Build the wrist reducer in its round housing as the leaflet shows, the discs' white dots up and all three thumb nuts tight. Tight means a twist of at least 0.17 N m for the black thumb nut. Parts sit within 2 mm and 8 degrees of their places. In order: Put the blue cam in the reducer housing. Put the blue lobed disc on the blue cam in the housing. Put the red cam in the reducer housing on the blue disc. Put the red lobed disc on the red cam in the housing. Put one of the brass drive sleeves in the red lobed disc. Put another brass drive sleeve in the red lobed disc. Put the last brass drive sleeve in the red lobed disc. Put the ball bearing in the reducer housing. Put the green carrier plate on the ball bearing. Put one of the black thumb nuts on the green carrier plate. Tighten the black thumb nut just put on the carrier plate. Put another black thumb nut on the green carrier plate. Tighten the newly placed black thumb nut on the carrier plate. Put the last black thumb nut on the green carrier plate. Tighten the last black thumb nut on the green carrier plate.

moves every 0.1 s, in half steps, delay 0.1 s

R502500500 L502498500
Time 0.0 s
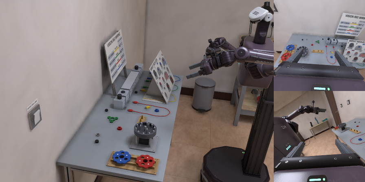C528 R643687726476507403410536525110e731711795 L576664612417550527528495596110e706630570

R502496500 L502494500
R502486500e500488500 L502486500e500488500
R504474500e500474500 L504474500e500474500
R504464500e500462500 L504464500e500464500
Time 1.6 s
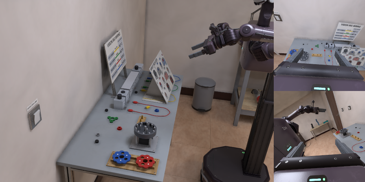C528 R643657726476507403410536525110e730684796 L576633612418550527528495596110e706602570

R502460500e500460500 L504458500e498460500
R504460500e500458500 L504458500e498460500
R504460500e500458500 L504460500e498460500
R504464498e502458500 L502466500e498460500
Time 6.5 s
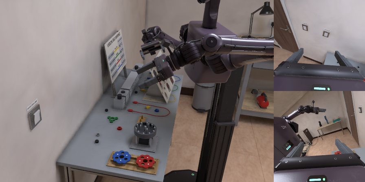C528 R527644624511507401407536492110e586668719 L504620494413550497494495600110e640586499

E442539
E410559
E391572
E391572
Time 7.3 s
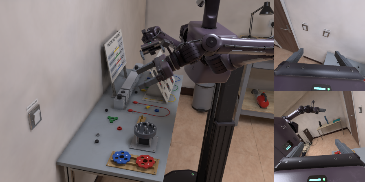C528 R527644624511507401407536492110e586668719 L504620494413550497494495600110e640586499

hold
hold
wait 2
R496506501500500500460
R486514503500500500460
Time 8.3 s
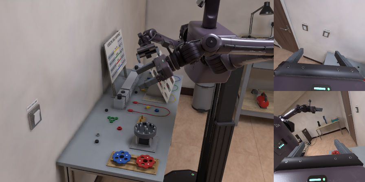C528 R519651624508508401407536496096e584666721 L504620494413550497494495600110e640586499

R432574519511528506460
R437574524515532505469
R446570526517534503500
R454566527517534503500
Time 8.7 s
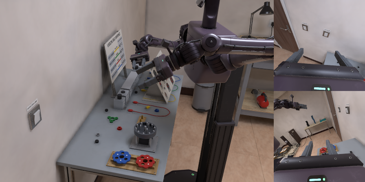C528 R503669629483519403408531522043e586665721 L504620494413550497494495600110e640586499

R461562530516536501500
R469558532516536501500
R478554533516534501500
R482552534516534499500
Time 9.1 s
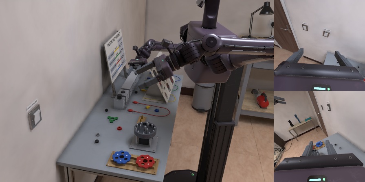C528 R496682636459530414417526549043e596667718 L504620494413550497494495600110e640586499

R486550535516534497500
R491548536518534497500
R497546537515534495500e551510470
R501548538515536493500
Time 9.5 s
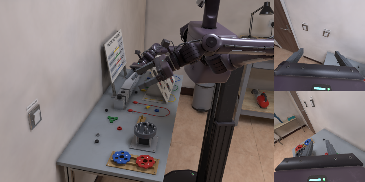C528 R493692643442540429431521569043e604668715 L504620494413550497494495600110e640586499

R505546538515536493500
R509546537515534491500
R513546538515534491500
R518548539514534489500
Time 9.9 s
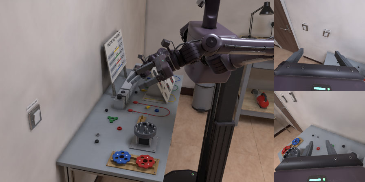C528 R494703651429551452453516587043e615670707 L504620494413550497494495600110e640586499

R522548539512534488500
R525546538510534488500
R532548539510534488500
R536550540510534488500
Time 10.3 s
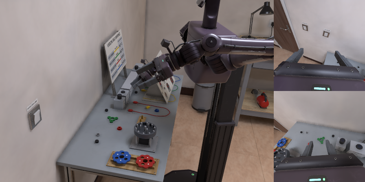C528 R499713660424561476478511597043e625670698 L504620494413550497494495600110e640586499

R542552539510534486500e540498440
R546554538507534484500e536496440
R554558537505534483500e532492445
R562560537505532483500e525488469
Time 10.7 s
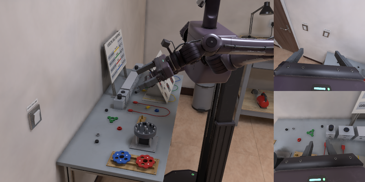C528 R510727669430571502508506599043e635668683 L504620493413550497494495600110e640586499

R568564536503532485500e514482510
R573568533502532487500e503478538
R579570530502530491500e496478543
R582570525503526495500e492482544
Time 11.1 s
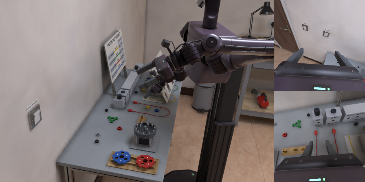C528 R524740675439577517529503596043e637665686 L504620493413550497494495600110e640586499

R579568518504520497500e486486545
R573562511502514500500e480490544
R560550507e480492536
R545540504e493496516
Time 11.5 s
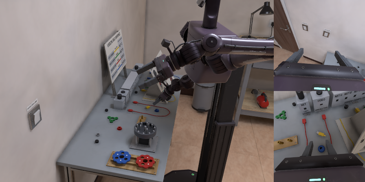C528 R541754678442578526542501591043e635661696 L504620493413550497494495600110e640586499

R525528501e498504500
R508518500
R500510500
hold
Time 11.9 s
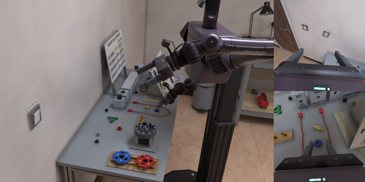C528 R545760678442577526542500591043e633661698 L504620494413550497494495600110e640586499

hold
hold
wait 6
R494504501500502500500
R486512503
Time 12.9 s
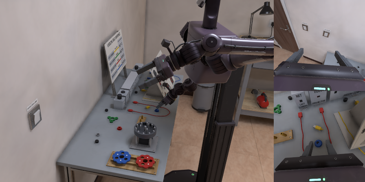C528 R544760678443578526542500591043e633662697 L504620494413550497494495600110e640586499

R484524503500502498500
R488532502
R492528501
R498520500
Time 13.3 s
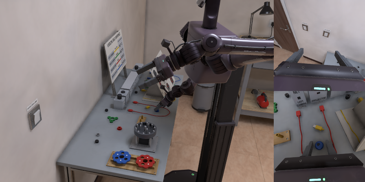C528 R542766678444578527543500590043e631666696 L504620494413550497494495600110e640586499

hold
hold
R500500502
R500500502500500500460
R500500502500500500460
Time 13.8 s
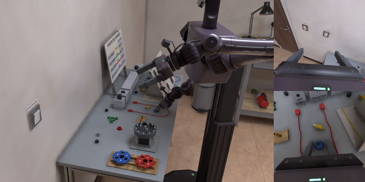C528 R542767678444578527543500590043e630667695 L504620494413550497494495600110e640586499

R500500500500500500460
hold
hold
R500500502500500500470
hold
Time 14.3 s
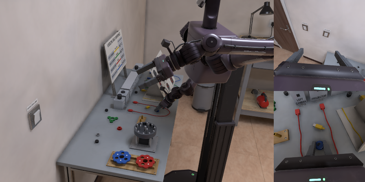C528 R541767678444578527543500590025e630668695 L504620494413550497494495600110e640586499

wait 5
R500494502
R498486500
R492476500
R483466497500496502500
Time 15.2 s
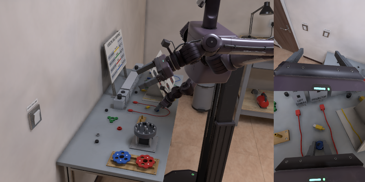C528 R541766678444578527543500590025e630667695 L504620494413550497494495600110e640586499

R472456483500486500500
R462448462500480500500
R456446441500474500500e467504533
R453450425500470500500e447512543
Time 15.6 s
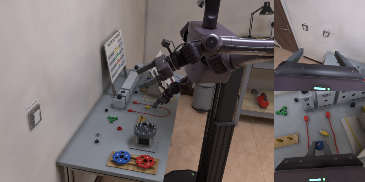C528 R534755672441578521533500595025e627666701 L504620494413550497494495600110e640586499

R458456416500468500500e445520531
R461462410500468500500
R463466403498468500500
R469468398498468500500e445534498
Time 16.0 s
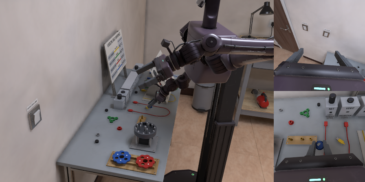C528 R525746653438578506509499600025e617672703 L504620494413550497494495600110e640586499

R472470397498466500500e419534511
R473474399500466500500e408534509
R475476401500468500500e404534500
R477478399498468500500e403528494
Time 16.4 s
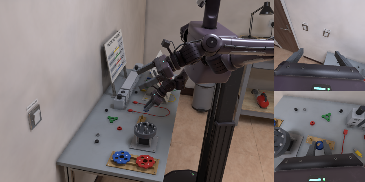C528 R519740632438578492487499599025e603678704 L504620493413550497494495600110e640586499

R482480395498466500500e404524488
R488480394500466500500e407518481
R493480398498468500500e412512478
R498484401498468498500e422506476
